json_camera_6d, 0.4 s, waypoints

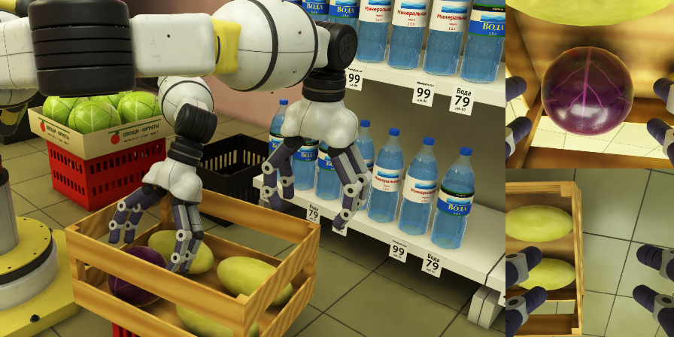R 129 77 1057, -3 92 40, 86 23 -46, 120, tips 29 -73 234, 29 73 234, -29 72 235, -29 -73 235. L -258 205 1234, -34 94 3, 84 32 -44, 162, tips 30 94 235, 29 -94 235, -29 -93 234, -29 93 235. Camera 991, 3 -92 -40
{"right": {"position": [0.129, 0.077, 1.057], "rotation": [0.517, -0.326, 0.792, 0.855, 0.234, -0.462], "gripper": 0.120, "thumb": [0.029, -0.073, 0.234], "index": [0.029, 0.073, 0.234], "middle": [-0.029, 0.072, 0.235], "ring": [-0.029, -0.073, 0.235]}, "left": {"position": [-0.258, 0.205, 1.234], "rotation": [0.423, 0.127, 0.897, 0.838, 0.321, -0.440], "gripper": 0.162, "thumb": [0.030, 0.094, 0.235], "index": [0.029, -0.094, 0.235], "middle": [-0.029, -0.093, 0.234], "ring": [-0.029, 0.093, 0.235]}}

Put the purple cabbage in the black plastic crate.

{"right": {"position": [0.129, 0.076, 1.057], "rotation": [0.517, -0.327, 0.791, 0.856, 0.234, -0.462], "gripper": 0.120, "thumb": [0.029, -0.073, 0.234], "index": [0.029, 0.073, 0.234], "middle": [-0.029, 0.072, 0.235], "ring": [-0.029, -0.073, 0.235]}, "left": {"position": [-0.285, 0.274, 1.235], "rotation": [0.421, 0.124, 0.898, 0.843, 0.310, -0.438], "gripper": 0.162, "thumb": [0.030, 0.094, 0.235], "index": [0.029, -0.094, 0.235], "middle": [-0.029, -0.093, 0.235], "ring": [-0.029, 0.094, 0.235]}}
